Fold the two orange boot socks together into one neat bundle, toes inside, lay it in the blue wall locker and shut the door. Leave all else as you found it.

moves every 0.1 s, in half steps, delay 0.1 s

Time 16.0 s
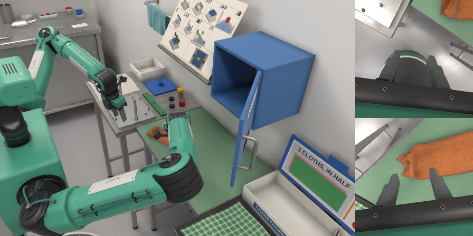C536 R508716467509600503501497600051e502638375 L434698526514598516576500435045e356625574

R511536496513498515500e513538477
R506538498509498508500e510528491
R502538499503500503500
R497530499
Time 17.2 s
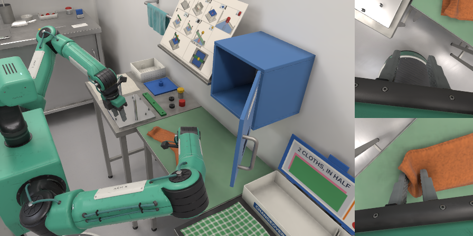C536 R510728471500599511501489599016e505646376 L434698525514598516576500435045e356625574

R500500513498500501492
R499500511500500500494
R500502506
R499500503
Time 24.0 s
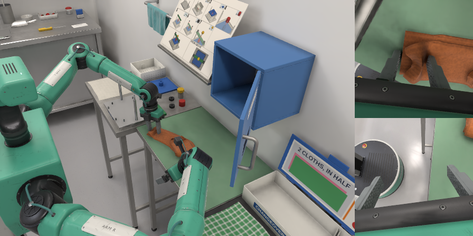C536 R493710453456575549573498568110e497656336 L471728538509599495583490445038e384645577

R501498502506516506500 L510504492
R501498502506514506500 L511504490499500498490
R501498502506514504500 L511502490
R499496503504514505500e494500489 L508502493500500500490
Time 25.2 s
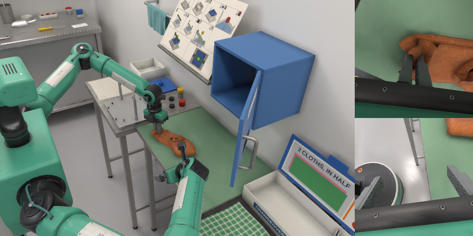C536 R494710454463567564586500550110e493660329 L476728535509599494583489445006e390644574

hold
R498498501500502500500 L497496499501500502500
L499484496504504507500
L503468495509510514500
L509454489515514520500
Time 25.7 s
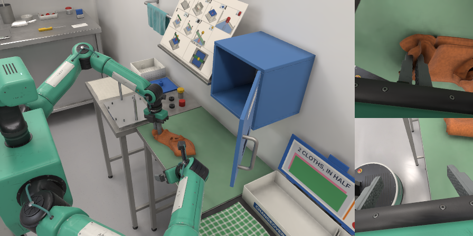C536 R494709454463567565587500549110e493660329 L476726534505600496582493443006e393642571

L515448480518514522500
L510464484511510513500
L502486493504504505500
hold
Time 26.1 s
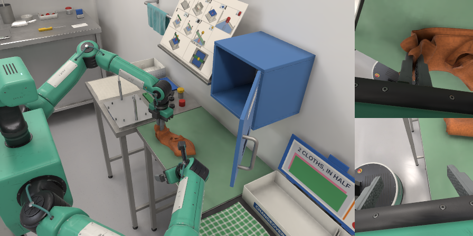C536 R494710454463567565587500549110e493660329 L479718531493600506577509437006e400638565

R496498501
L498498501
hold
L496498501
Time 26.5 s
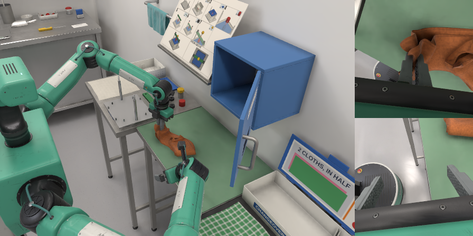C536 R494710454463567565587500549110e493660329 L479718531493600506577509436006e400638565

L497498503
hold
hold
hold
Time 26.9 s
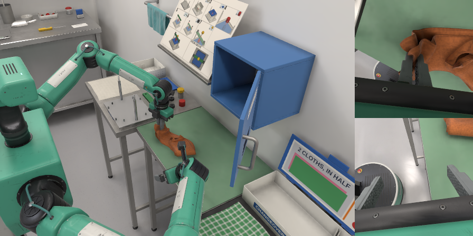C536 R494710454463567565587500549110e493660328 L479718532493600506577509436006e400638565

hold
L513480483508506510500
L529462465517514520500
L541458451522518522500e583478414
L544468450522518522500e585488407
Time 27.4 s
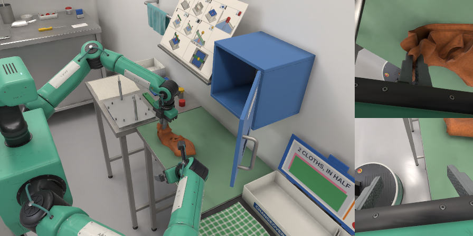C536 R494710454463567565587500549110e493660329 L484712526483597516569523432006e411634554

L548478446521516520500e587502400
L550490446523516520500e581514395
L550500446523518520500
L550510446525518517500
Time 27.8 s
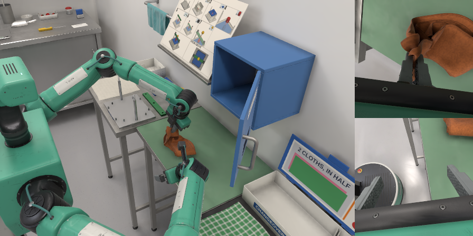C536 R494710454463567565587500549110e493660329 L496709514471589535555545430005e429636531

L544522450525516517500
L539528453524516515500
L532530462521516512500
L523526474518512509517
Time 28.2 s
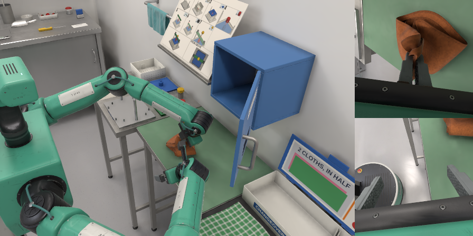C536 R494710454463567565587500549110e493659329 L505715503467578553540563434005e441647510

L511522484510506505500
L506516487504502501524
hold
hold
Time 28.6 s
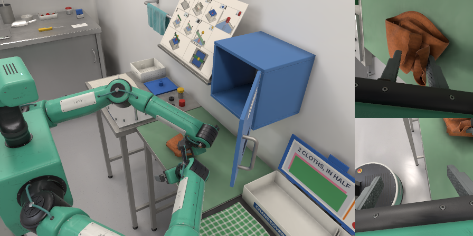C536 R494710454463567565587500549110e493659329 L508719501466574558537567436042e443652504

hold
L497494497
R499498503 L501472483497500497500
R500498506 L502448474494500494507
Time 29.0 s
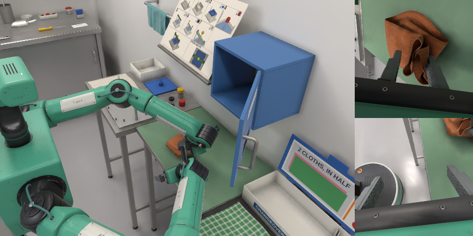C536 R494710454463567565587500549110e493659329 L508717499467575558538566435042e443651503

R499498511 L484444489489500491500
R501498516 L458456512483498487515e465434566
R503498522 L437464533479496482500e445424600
R503498522 L428470545477496480507e432432615
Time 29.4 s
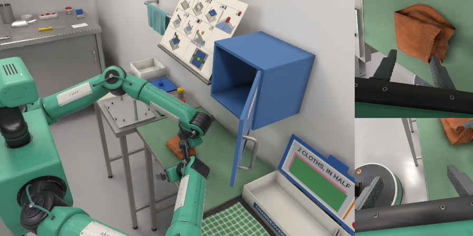C536 R495710457463567565587500550110e495659331 L503708499473582550543557430057e438641510

R505498522 L423470546475496481500
R505498522 L420470545475496481508
R505498522 L420470545474496479500
R506498523 L423470546474496479508
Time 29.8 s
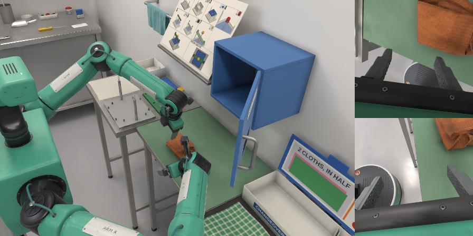C536 R496710462463567565587500550110e498658337 L484701510487594532553533422072e415626542

R507498529 L424470544477498482500e398484593
R510498537 L425468541482500483507e396488581
R514496550e519490553 L429464534486502483500e400492567
R518494561502502499500e522488566 L432462531491502484508
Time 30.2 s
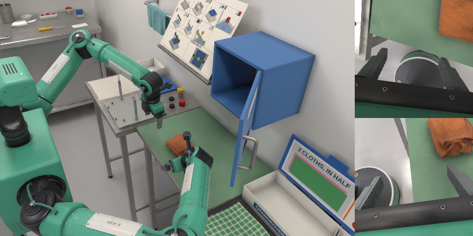C536 R499709470463567565587500550110e501657345 L469694518501598518556514418087e392622560

R524494574503504501500 L433460526495504485500
R526494580503504501500 L434460524498506486507
R525494582502504499500 L437460521498508486500
R525494582502504499500 L437458521498508486508
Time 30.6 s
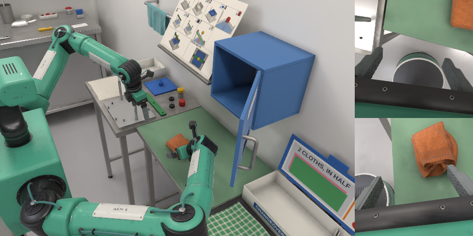C536 R505709487464565566588500548110e506656361 L455686524513598515553505416102e372622569

R527492582503504501500 L437456521498506488500
R524496574 L441462519498506488500e420512520
R515502546502502499500 L456472512
R503510516 L470482506
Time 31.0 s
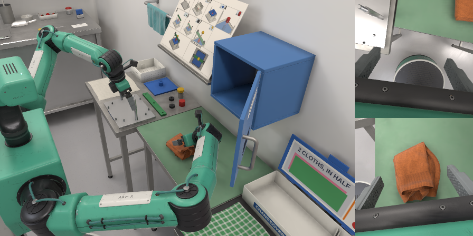C536 R510708502464565567589501546110e508657374 L444678528523597513550500413110e357624574

R501506497
L497496497
hold
hold
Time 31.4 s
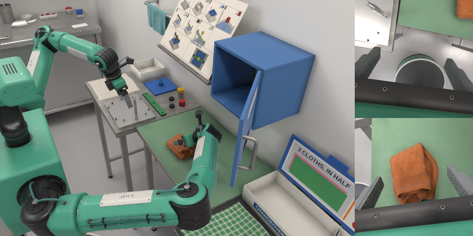C536 R510709503465564568589500546110e508658376 L442677528522597513550500413110e353625574

R490518509
R482536521e503512528
R480544528
R482544527
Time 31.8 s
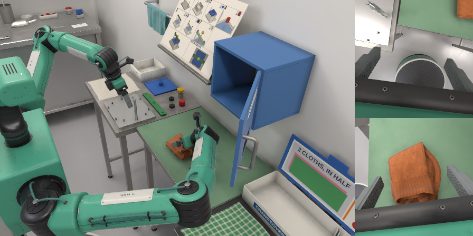C536 R508715506465564568589500546110e508660378 L442677528522597513550500413110e353625574

R484548522
R488548514
R494540506
R496526501500502500476
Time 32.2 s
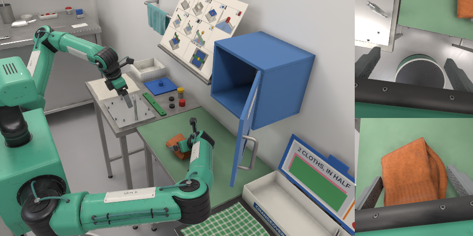C536 R505725511465564568589500546110e509665384 L442677528522597513550500413110e353625574

R498510501
R496504501500500500460
R496504501500500500460
R496504501498500501460
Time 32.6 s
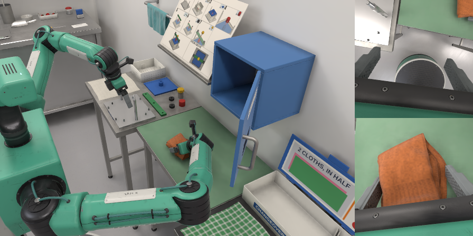C536 R505727511466564569589499545082e509667385 L442677528522597513550500413110e353625574

R494504502498500501490
R494504502499498503490
R494504502499500503490
R494504502498500501490
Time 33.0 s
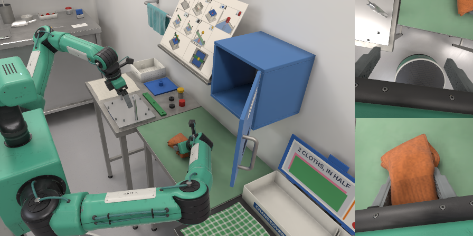C536 R505727512466564569589499545056e509667385 L442677528522597513550500413110e353625574

R496504499498500501490
R497504499498500501490
R497504499499500503490
R497504499499500503490
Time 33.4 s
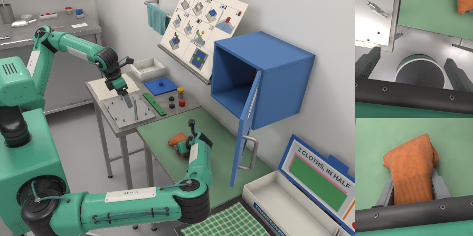C536 R504727513466564569589499545038e509667386 L442677528522597513550500413110e353625574

R497504497498498501490
R497504497498498501490
R497504499498500501490
R497504497498500501490
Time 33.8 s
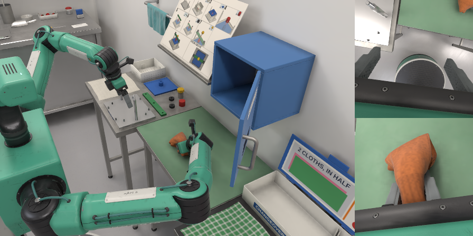C536 R505727513466564569589499545022e509667386 L442677528522597513550500413110e353625574

R497504497498500501490
hold
hold
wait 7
R494480494496506499500
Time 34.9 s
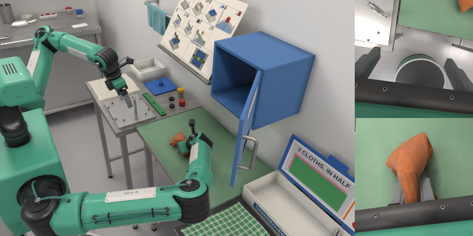C536 R504727512466564569589499545017e509667386 L442677528522597513550500413110e353625574

R489456493493514498500
R489438493494516496500e487420498
R489442491495514497500
R494464494496510499500
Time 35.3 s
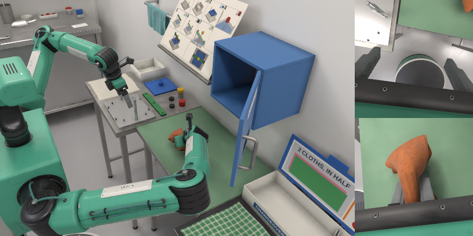C536 R502716511474567569593500536016e507652384 L441677528522597513550500413110e353624574

R499490496
hold
R499498498
hold
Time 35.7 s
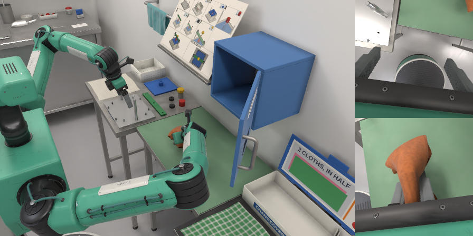C536 R502715511475568569594500534016e506650384 L442677528522597513550500413110e353624574

hold
hold
R497496499
hold
hold
